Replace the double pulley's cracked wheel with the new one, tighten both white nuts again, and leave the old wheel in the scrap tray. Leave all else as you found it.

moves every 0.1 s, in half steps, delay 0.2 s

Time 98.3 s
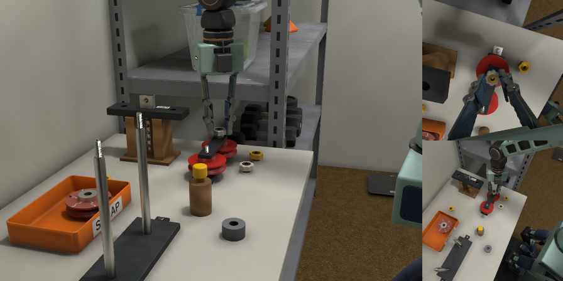C519 R505575498500600500597499524028e565454463

R499502501500604500500
R499502501500594500500
R499502501500560500500
R500502503501522501500
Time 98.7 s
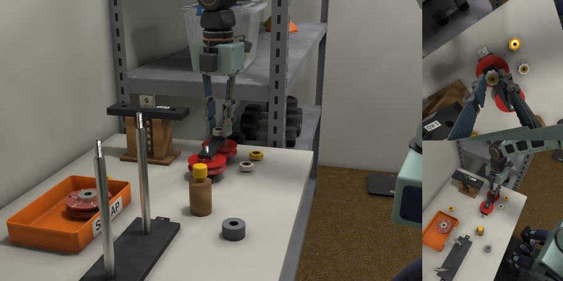C519 R504576498501600500580500440028e563454459

hold
hold
R500500500500500500500
hold
hold
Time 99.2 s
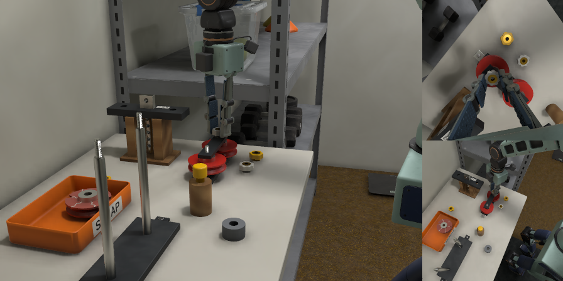C519 R504576498501600500568500426028e562454457

hold
R499500501500490500510
R500502503500474500500
R501502501500440500500
R501500499500408500500
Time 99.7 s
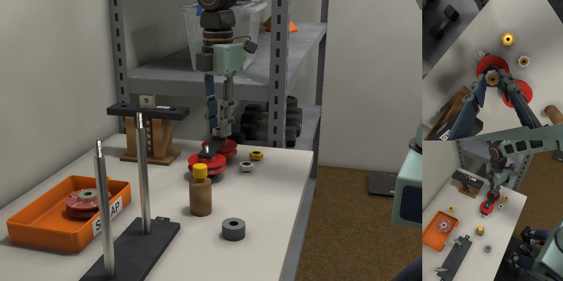C519 R504576499501600500571500430033e562454457

R500498500500394500500
R500500500500390500500
R500500500499388501500
R500498500500390500500
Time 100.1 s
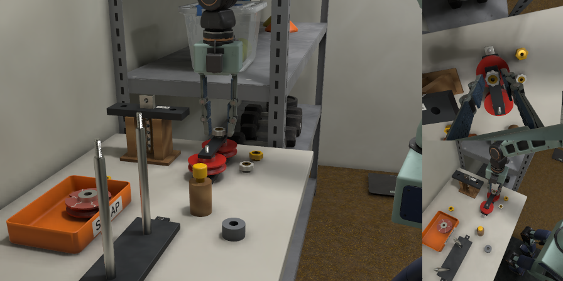C519 R505576499501600500600499491038e564454460

R500498500500390500500
R499500499500390500500
R500502500500390500500
R500500500500390500500
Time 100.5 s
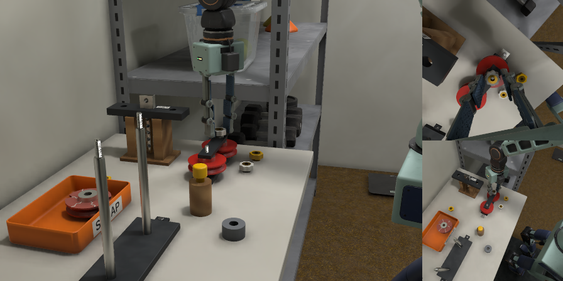C519 R504575499500600500574500567038e566454464

R501500499500390500500
R500500500500390500500
R500500500500388500500
R500500500500390500500
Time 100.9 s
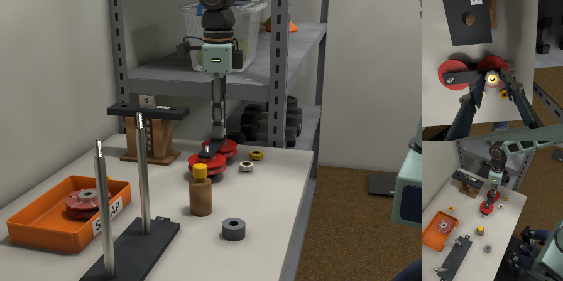C519 R505575498500600500500500600038e569454469

R500500500500390500500
R500500500500390500500
R500500500500390500500e519508532
R500502500500388500500
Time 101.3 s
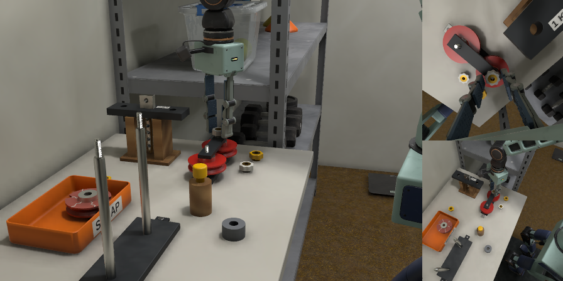C519 R504575498500600500427500568038e572455474

R501502501500388500500
R500500500499390501500
R501500499499396501500
R500500500500406500500
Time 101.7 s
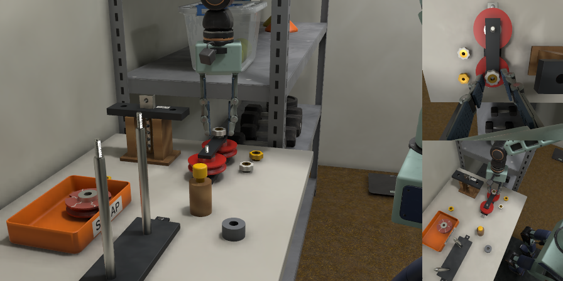C519 R504576499500600501400500502038e575457480

R500500500500434500500
R499500501501462501482
R500500500500480500500
R501500499500494500500
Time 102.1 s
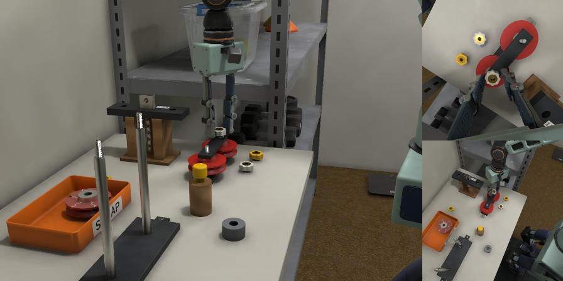C519 R504575499500600500422500437038e578459486

R500500500500514500500
R500500500500536500500
R500500500500568500500
R500500500500598500500
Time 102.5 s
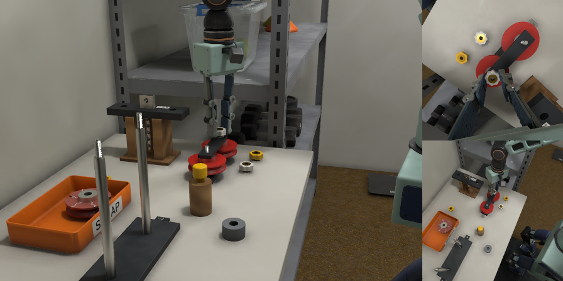C519 R504575498500600500423500436028e578459486

R500500500500608500500
R500500500500610500500
R500500500500612500500
R500500500500610500500
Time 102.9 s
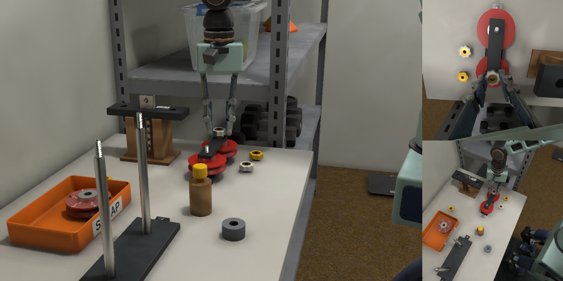C519 R504575498500600500400500505028e575457480

R500500500499612499500
R500500500499612499500
R500500500500612500500
R500500500500610500500
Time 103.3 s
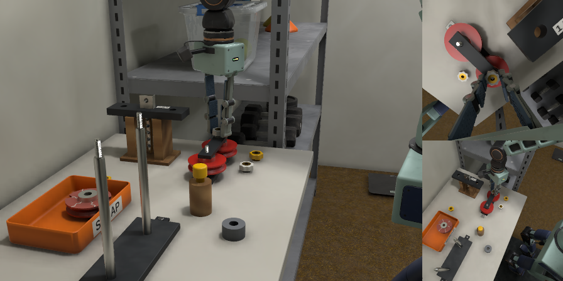C519 R505576498500600501437500577028e572455474

R500500500499610501500
R500500500499612501500
R499500501500612500500
R499500501500612500500
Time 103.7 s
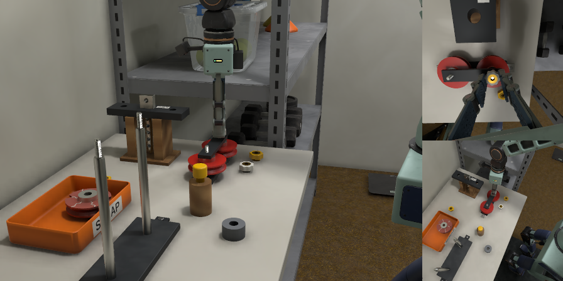C519 R505576498500600501515499599028e569454469

R499500501499612501500
R499500501499612501500
R499500501499610501500e492500488
R499500501499610501500
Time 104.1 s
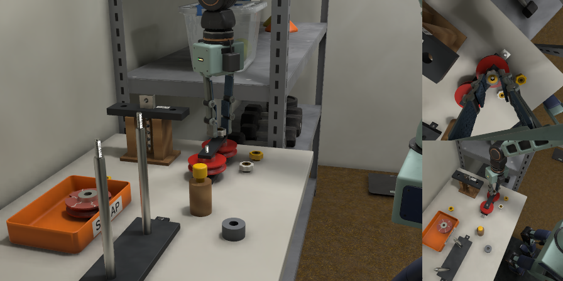C519 R505576498501600501584499555028e566454464

R499500501499610501500
R499500501499610501500
R499500501500608500500
R499500501500598500500
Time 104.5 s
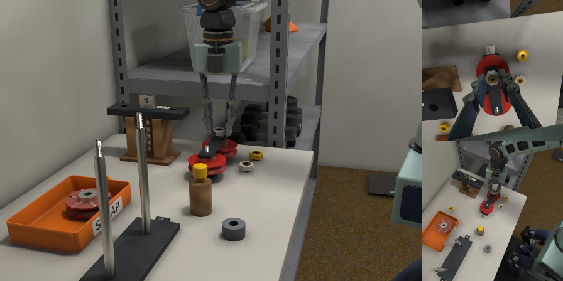C519 R505576498501600500599499486028e564454460

R499500501500560500500
hold
hold
R499500501500500500500
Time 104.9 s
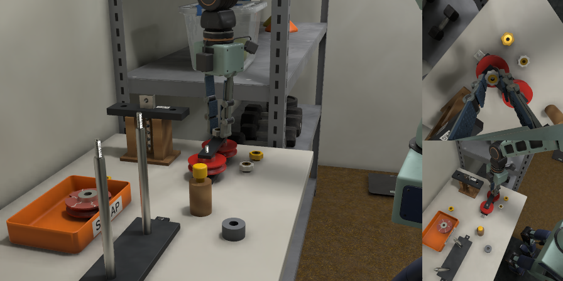C519 R505576498500600500568500427028e561454457

hold
hold
R499500501500490500510
R500500500500474500500
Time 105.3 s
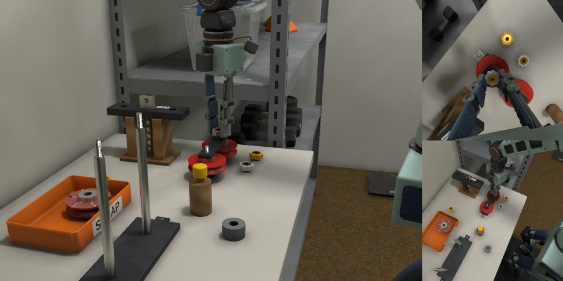C519 R505576498500600500568500426028e561454457

R500500500501440501500
R501502501500408500500
R500500500500392500500
R500500500500388500500
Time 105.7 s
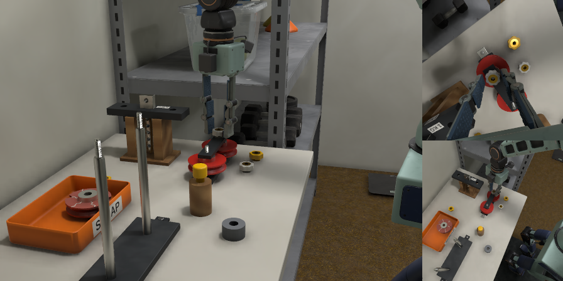C519 R504576498500600500587500451038e562454458

R501500499500390500500
R500500500500390500500
R500500500500390500500
R500500500500390500500
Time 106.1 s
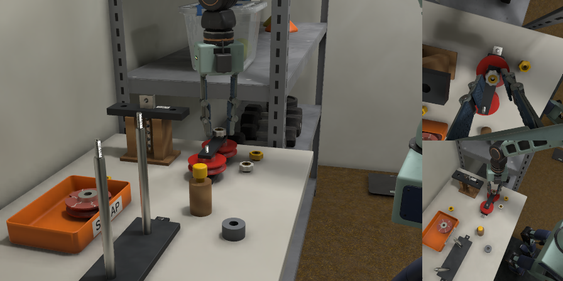C519 R504576498500600500595500532038e565454462

R500500500500390500500
R500500500500390500500
R501500499500388500500
R501500499500388500500e516504529
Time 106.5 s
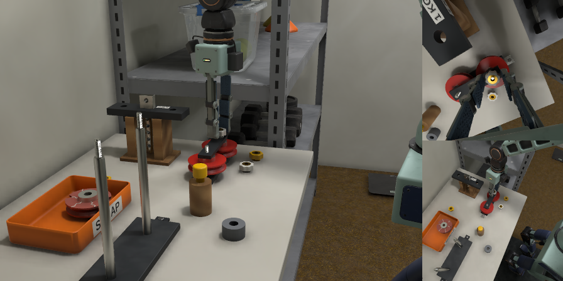C519 R504576498500600500541500591038e567454466

R500502500500390500500
R500502503500390500500
R500500500500392500500
R500498500501390501500
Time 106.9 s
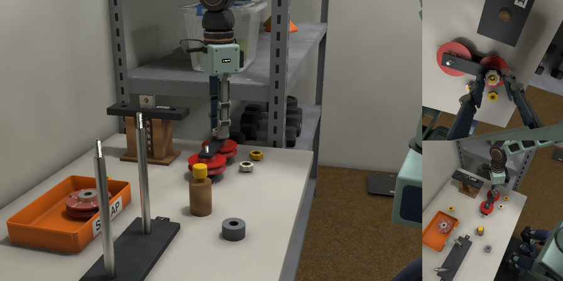C519 R505576498500600500460500592038e570455472

R500500500501388501500
R500500500500388500500
R500500500500388500500
R500500500500390500500
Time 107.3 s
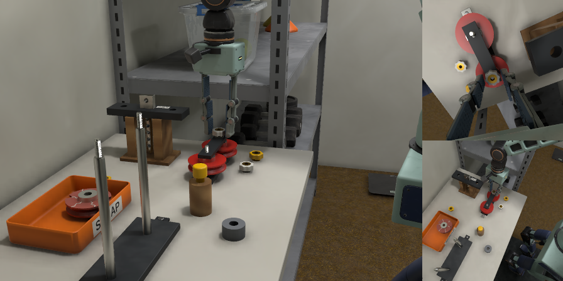C519 R504576498500600501409499542038e573456477

R501502499500398500500
R500500500500406500500
R500500500500432500500
R499500501500460500482
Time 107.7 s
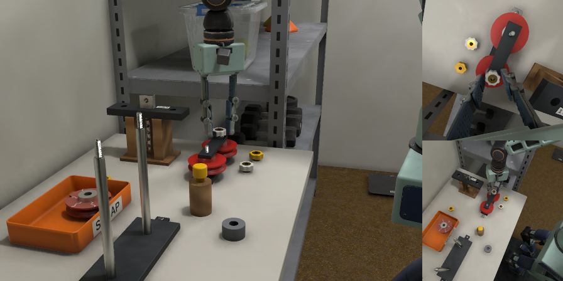C519 R504576498500600500411500455038e576458483

R500500500500480500500
R500500500500494500500
R501500499500514500500
R501500499500536500500
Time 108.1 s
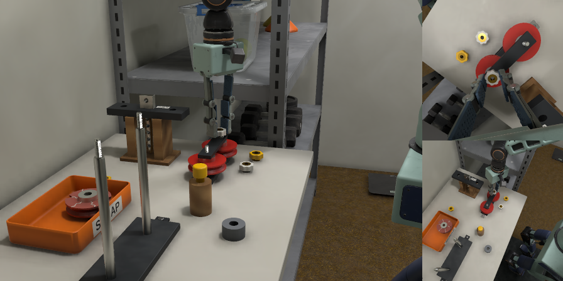C519 R504576499500600500426500433028e578459486

R501500499500570500500
R500500500500598500500
R500500500500608500500
R500500500500612500500
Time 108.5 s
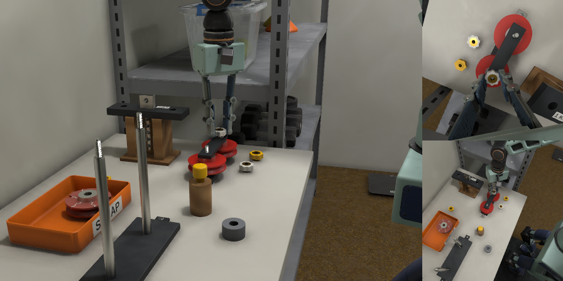C519 R504576499500600500407500464028e577458483

R500500500500612500500
R500500500500610500500
R500500500500612500500
R500500500500610500500
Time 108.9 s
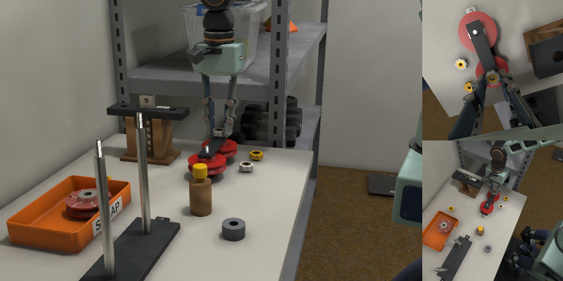C519 R505576499500600501411500545028e573456477

R500500500500610500500
R500500500500612500500
R499500501499612501500
R499500501499610501500e491500487
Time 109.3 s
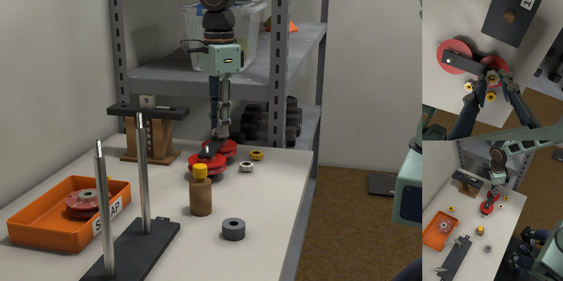C519 R505576498500600501474499596028e570454471

R499500501499610501500
R499500501499612501500
R499500501499610501500
R499500501499610501500
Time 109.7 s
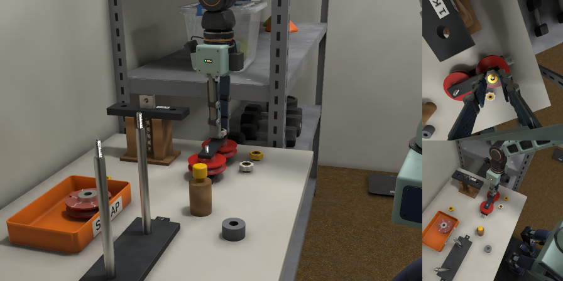C519 R505576498500600501554499584028e568454467

R499500501499610501500
R500500503500612500500
R500500503500612500500
R500500503500610500500
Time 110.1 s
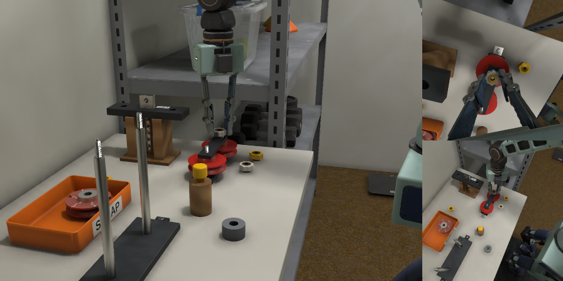C519 R505576498501600500599499517028e565454462

R500500503500608500500
R500500503500598500500
R500500503500562500500
hold
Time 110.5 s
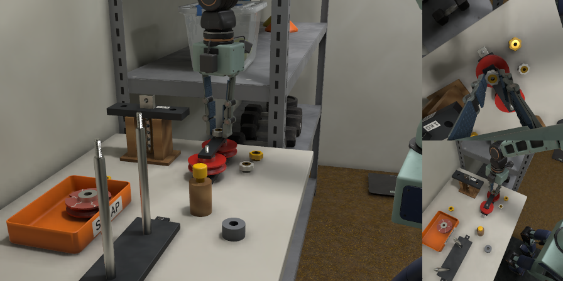C519 R504576498500600500580500440028e562454458

hold
R500500503500500500500
hold
R500500503500498500510
R500500503500490500500
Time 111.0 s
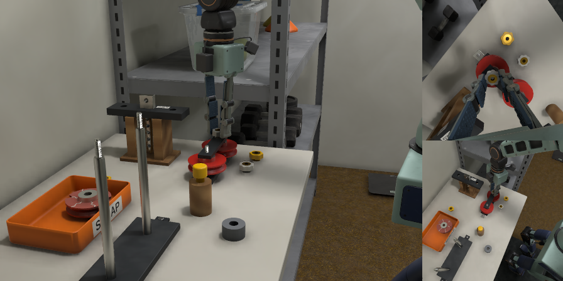C519 R504576498500600500568500427028e561454456

R500500503500476500500
R501500501500440500500
R501500501500406500500
R500500503500388500500
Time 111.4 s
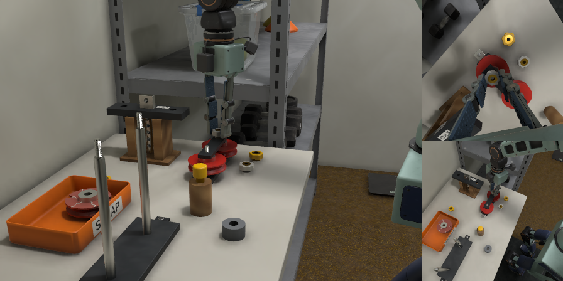C519 R504576498500600500571500429028e561454457

R500500500500386500500
R501502499500388500500
R501500499501390501500
R500500500500390500500
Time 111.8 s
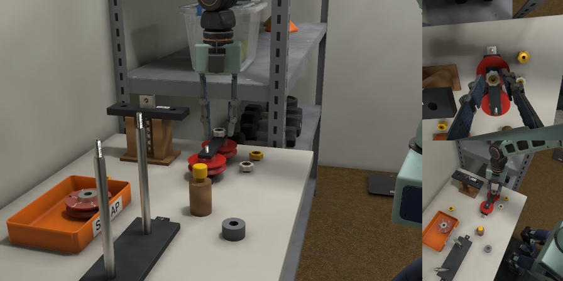C519 R504576499500600500600500501038e564454461

R500500500500388500500e515502527
R500502500500390500500
R500500500500390500500
R500500500500388500500
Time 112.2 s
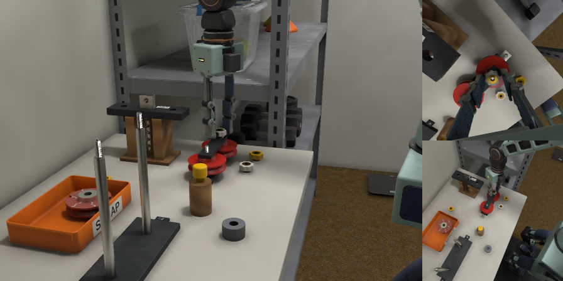C519 R504576498500600500566500575038e567454466

R500500500500390500500
R501500499500390500500
R500500500500390500500
R500500500500390500500
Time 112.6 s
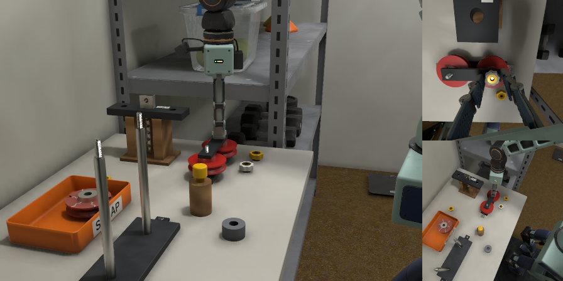C519 R504576499500600500500500600038e569455470

R500500500500390500500
R500500500500390500500
R500500500500390500500
R500500500499390501500
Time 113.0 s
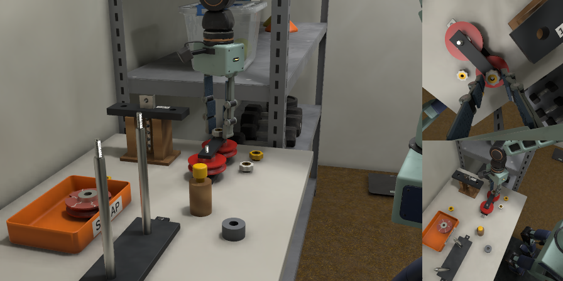C519 R505576498500600500420500560038e572456475

R500500500499390501500e518512535
R500502500501394501500
R500500500501406501500
R501500499500432500500
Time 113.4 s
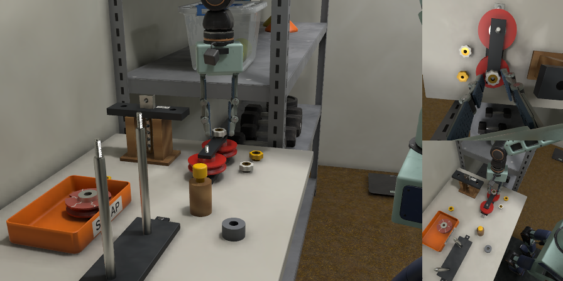C519 R505576498500600500400500492038e575458482

R501500501500460500482
R499500501500480500500
R499500499500494500500
R500500500500514500500
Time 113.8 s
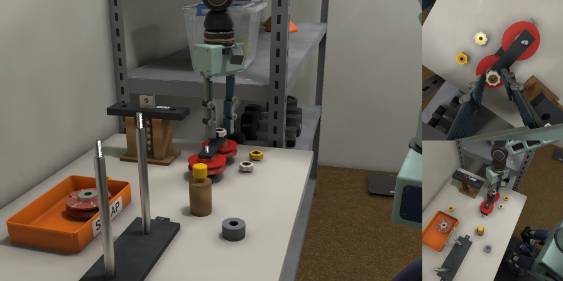C519 R505576499500600500424500435036e578459486

R500500500500534500500
R500500500500564500500
R500500500500590500500
R500500500500600500500
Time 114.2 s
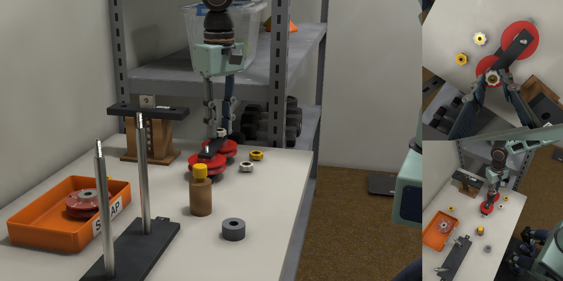C519 R504576498500600500419500441030e577459485

R500500500500602500500
R500500500500602500500
R500500500499602499500
R500500500499602499500
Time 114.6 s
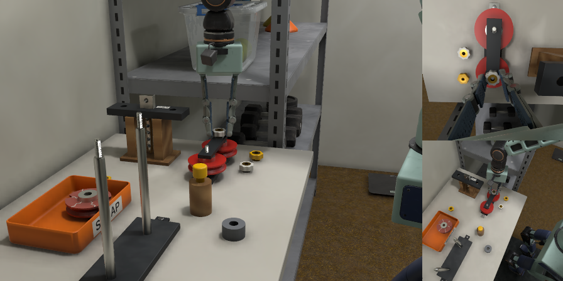C519 R504576498500600500400500509030e574457479

R500500500500604500500
R500500500499602499500
R500500500499602499500
R500500500499604499500
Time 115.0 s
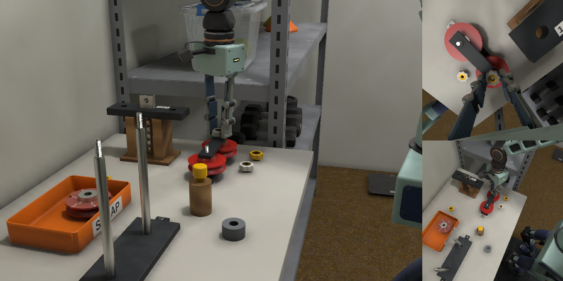C519 R505576498500600500435499576030e572455473

R500500500499604499500
R500500500499604499500
R500500500499602499500
R500500500500602500500e492500488
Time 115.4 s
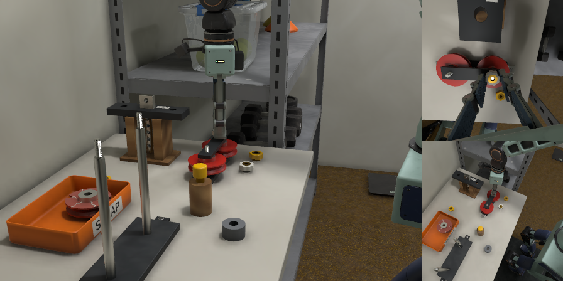C519 R505576498500600501506499600030e569454469

R500500500499602501500
R500500500499604501500
R500500500500602500500
R500500500500602500500
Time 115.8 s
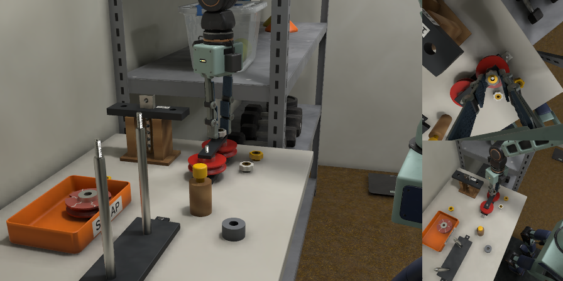C519 R505576498500600500574499567030e566454465

R500500500500604500500
R500500500500602500500
R500500500500602500500
R499500501500590500500
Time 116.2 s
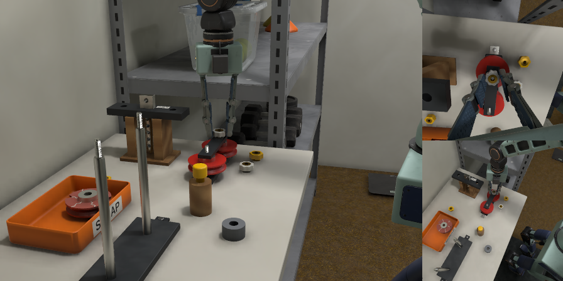C519 R505576498501600500600499507030e564454461

R499500501500578500500
R499500501500556500500
R499500501500538500500
R499500501500520500500
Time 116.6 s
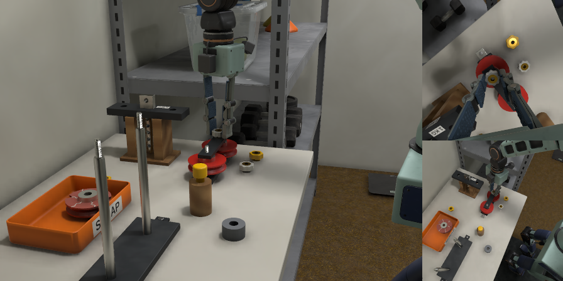C519 R505576498500600500576500435030e562454457

hold
hold
R499500501500522500500
R499500501500542500500
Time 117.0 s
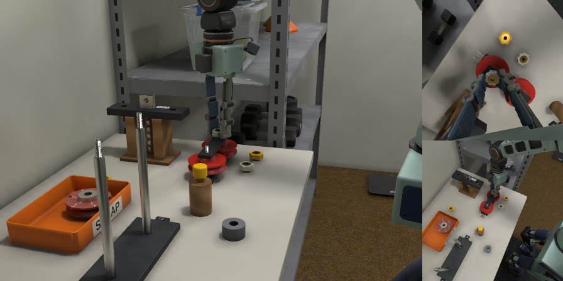C519 R505576498500600500563500422030e561454456

R499500501500544500500
R499500501501538501500
R499500501501524501500
hold
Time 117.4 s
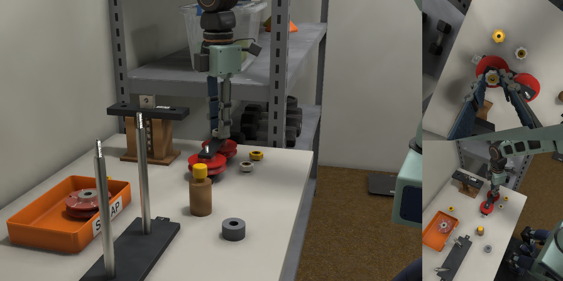C519 R505576498501600500544499410030e560455455

hold
R499500501500512500500
R499500501500524500500
R499500501500528500500
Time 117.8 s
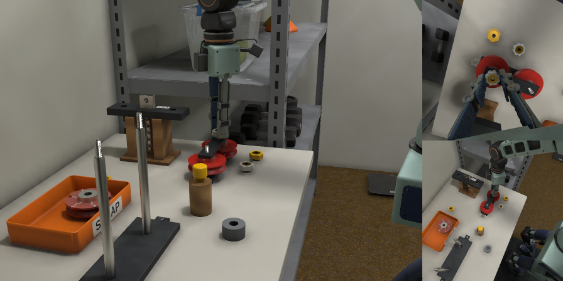C519 R505576498500600500535500406029e560454454

R499500501500522500500
R501500501501512501500
R499500501
hold
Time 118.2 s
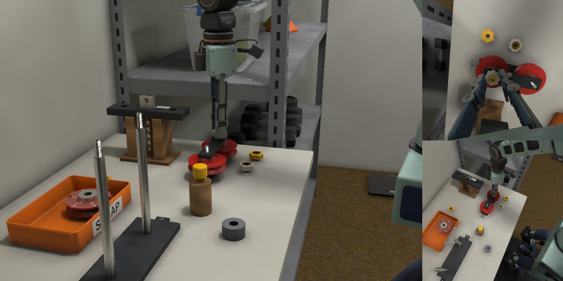C519 R505576498500600500519500402028e559455454

R499500501500502500490
hold
R499500501500504500500
R499500501500516500500
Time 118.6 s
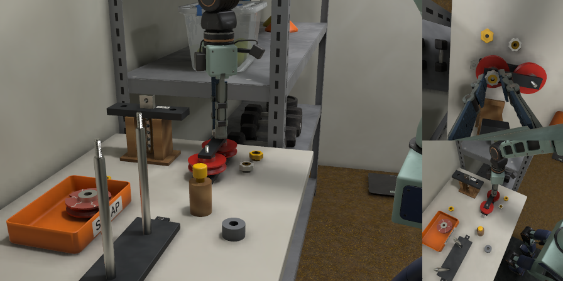C519 R505576498500600500517500401028e559455453

R499500501500528500500
R499500501500530500500
R499500501500526500500
R499500501500518500500
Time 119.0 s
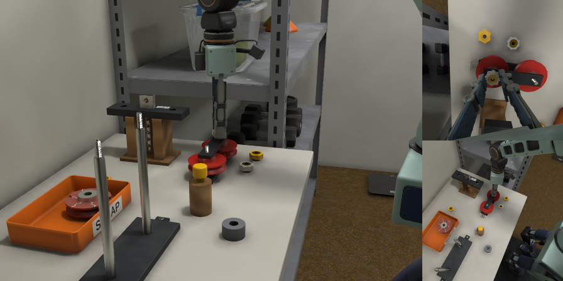C519 R505576498500600500507500400028e559455453

hold
hold
R499500501500506500516
hold
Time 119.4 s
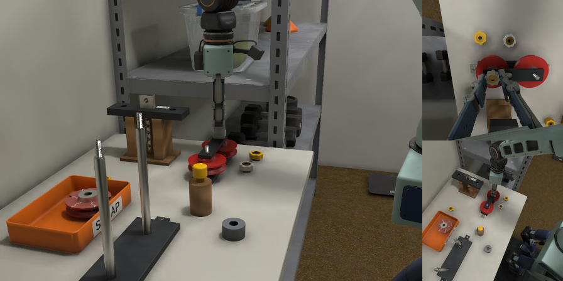C519 R505576498500600500497500400028e558455452

hold
hold
hold
hold
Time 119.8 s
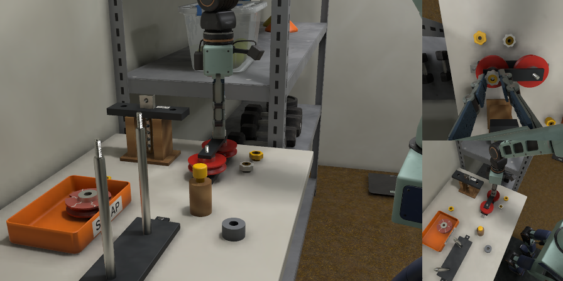C519 R505576498500600500496500400028e558455452

hold
hold
R501498499500496500500
R501492499500476500500
R503484497500450500500
